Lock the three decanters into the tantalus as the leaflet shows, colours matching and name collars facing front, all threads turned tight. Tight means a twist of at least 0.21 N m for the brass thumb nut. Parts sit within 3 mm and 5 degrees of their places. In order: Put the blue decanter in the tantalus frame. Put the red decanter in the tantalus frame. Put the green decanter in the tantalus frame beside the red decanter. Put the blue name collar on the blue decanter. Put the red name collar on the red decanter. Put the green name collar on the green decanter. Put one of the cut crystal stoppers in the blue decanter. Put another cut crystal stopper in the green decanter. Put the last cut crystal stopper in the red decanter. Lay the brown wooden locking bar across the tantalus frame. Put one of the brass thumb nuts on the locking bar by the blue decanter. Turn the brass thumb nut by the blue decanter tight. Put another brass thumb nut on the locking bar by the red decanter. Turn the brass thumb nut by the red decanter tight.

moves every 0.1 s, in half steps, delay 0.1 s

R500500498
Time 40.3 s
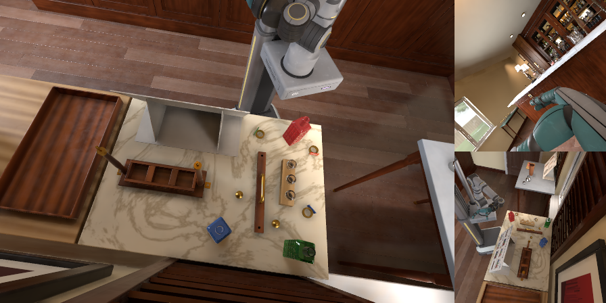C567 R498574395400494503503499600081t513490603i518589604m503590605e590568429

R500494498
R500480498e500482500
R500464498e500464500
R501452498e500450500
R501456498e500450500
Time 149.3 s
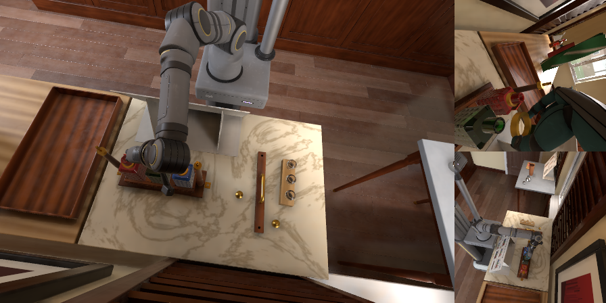C567 R456645304505593536401501512021t513516605i513560605m506538552e484589364

R502524500
hold
hold
R500500500
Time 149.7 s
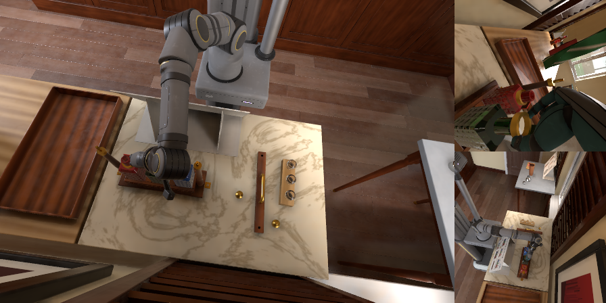C567 R456649304505593536401501513021t513516605i513560605m506538552e483590364

hold
hold
hold
hold
R500500502
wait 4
R500504500502498498500
R500508500502496498500
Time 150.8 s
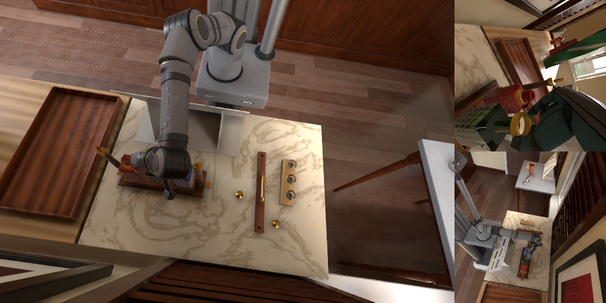C567 R456649304506593536401501513021t513516605i513560605m506538552e483590364

R500512500
R498514500
R498514500
R498514500
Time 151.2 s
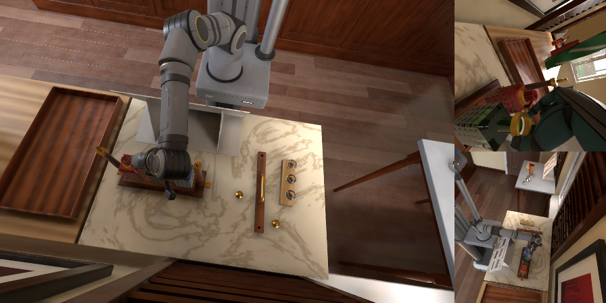C567 R456651304506593536401502511021t513516605i513560605m506538552e483590364

R500514500
R500514500
R500514500
R500514500
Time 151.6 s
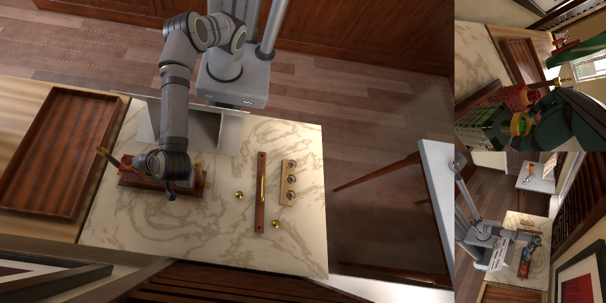C567 R456654304506593536401502511021t513516605i513560605m506538552e482591363

R500516500
R500516500
R500516500
R500514500
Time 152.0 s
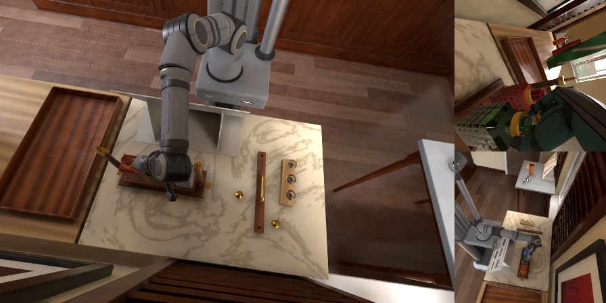C567 R456656304506593536401502511021t513516605i513560605m506538552e482592363

R498514500
R498514500
R498514500
R500512500
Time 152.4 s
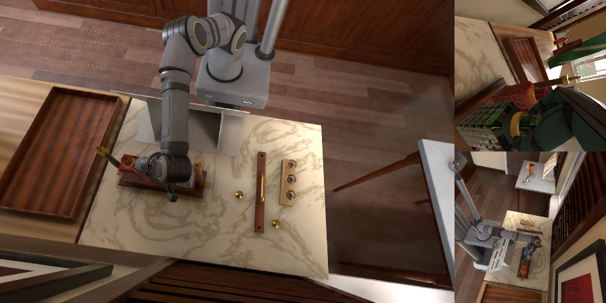C567 R456659304506593536401502511021t513516605i513560605m506538552e482593363

R500510500
hold
hold
hold
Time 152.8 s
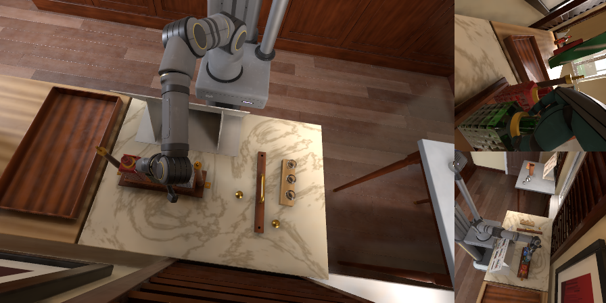C567 R456660304506593536401502511022t513515605i513561605m506538552e482593362

Rt500508499i501493499
Rt501500500i500499500
Rt500499500i500501500
Rt500499500i500501500
Rt500498500i500502500
Rt500497500i500502500
Rt500493500i500508500m500500503
Rt500495500m500499507
Rm500499509
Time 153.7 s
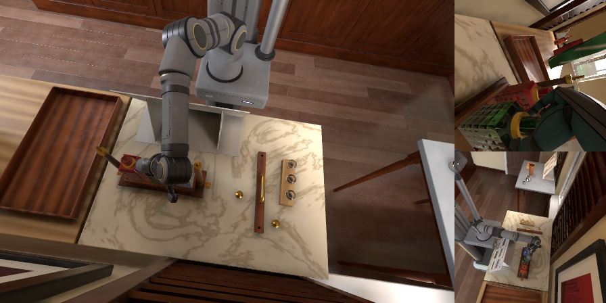C567 R456660304506593536401502511030t513510605i512567605m506538553e482593362

hold
Rm499500506
Rm499501507
Rm499501507
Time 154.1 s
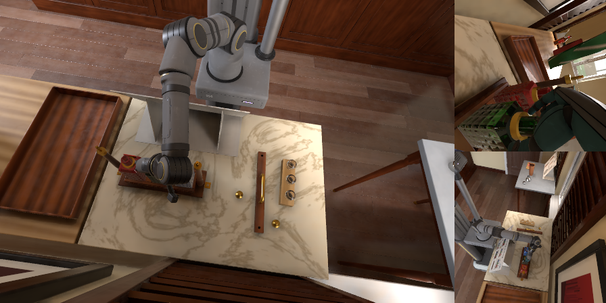C567 R456659304505593536401501511033t513508605i512571605m505536562e482593362

Rm500501507
hold
R498506502502500498500
R498506502
hold
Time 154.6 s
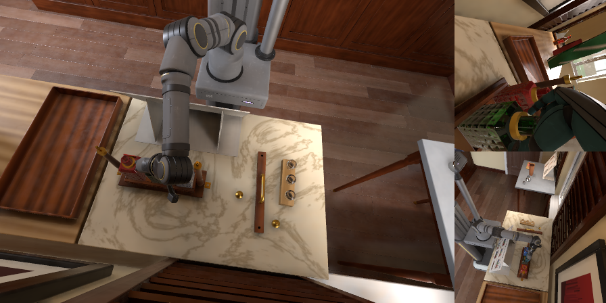C567 R456659304505593537401501511033t513508605i512571605m505536565e482593362

Rm499501502
hold
R498502500t499496500i500505500m500501501
R498488496t499493500i500507500m500501502
R498472492t500494500m500501501
R497454490
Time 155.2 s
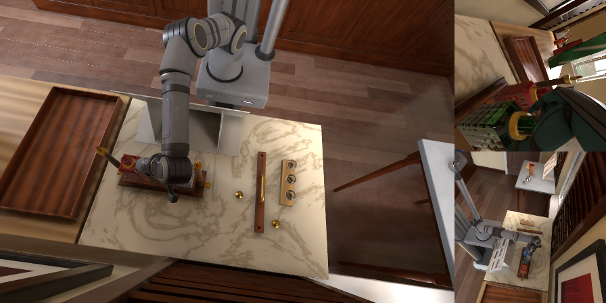C567 R456658304506593537401502511040t512503605i512576605m505537566e482593362

R497438490498500500500m500500497
R498412492492498500500
R504388492486494501500
R524368495478490501500
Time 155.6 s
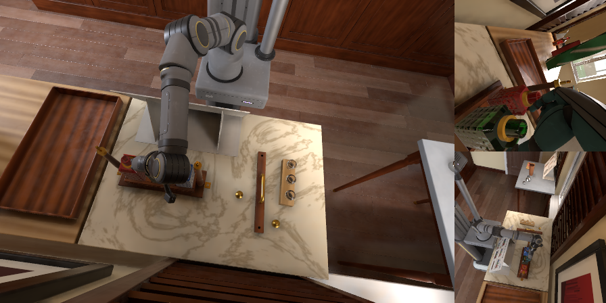C567 R456648302506593535401502511043t513501605i512577605m505537563e484589364

R554366495470486504500
R596390497464484502500
R632422501460484502500
R656454501458482500500
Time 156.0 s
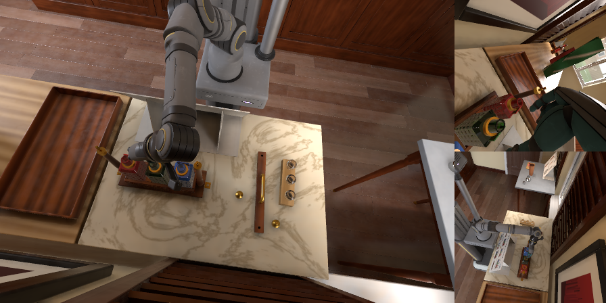C567 R465629301502598520400502503043t513501605i512577605m505537563e489577373

R668476503456482500500
R672490503456482498500
R673496505454482497500
R673500505454480495500
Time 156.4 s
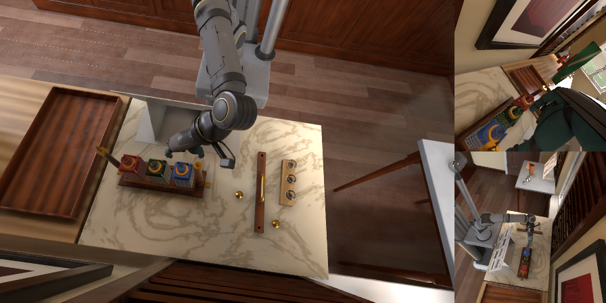C567 R494625300501600493400500492043t513501605i512577605m505537563e497568383

R671500505454480493500
R670502503456480492500
R670502503458482492500
R670502503459482490500
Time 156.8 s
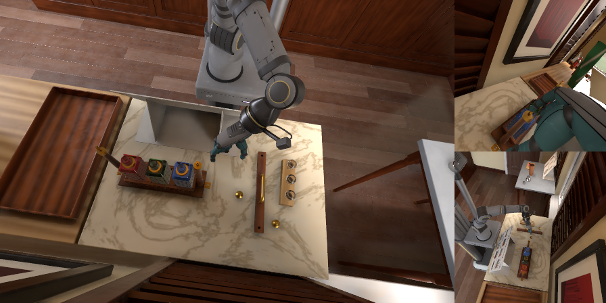C567 R517625300505596472402500483043t513501605i512577605m505537563e505564388

R670504501461482490500
R670510499465484490500
R666526499471488492500
R658550495482492495500
